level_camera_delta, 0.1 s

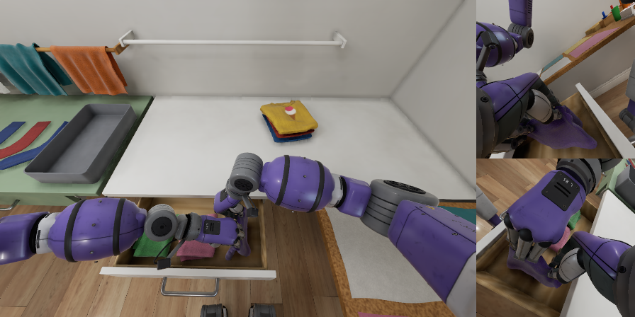R -6 546 203, 37 93 0, -93 37 0, 1, tips 17 34 125, 21 51 126, 4 49 126, -12 47 121. L -8 544 118, 37 93 0, -93 37 0, 0, tips 13 -36 125, 21 -52 126, 2 -50 127, -12 -48 122. Base. Head 0 52. Camera 1356, 0 78 62, 100 0 0

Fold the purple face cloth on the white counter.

R520488501500500509499t503541479i497474486m502487492 L520489500499500510500t507459479i498524488m503515491r500500500 B500500500 E500500
